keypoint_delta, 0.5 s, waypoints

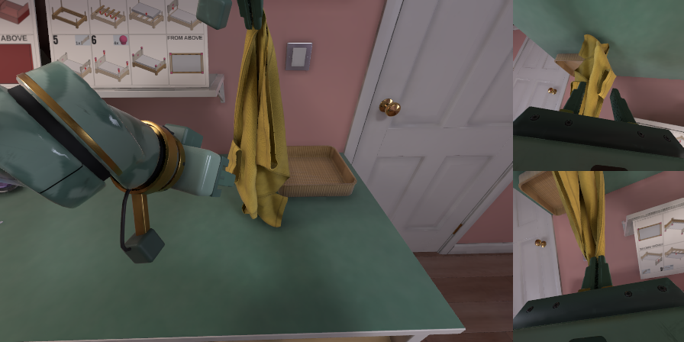R -5 -1 398, 8 55 83, -100 -1 10, 3. L -69 204 271, 27 67 69, -93 1 36, 45. Base. Head 0 36. Camera 479, 0 58 81, 100 0 0

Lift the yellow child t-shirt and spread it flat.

R500500500496500500505500500 B500500500 E500501
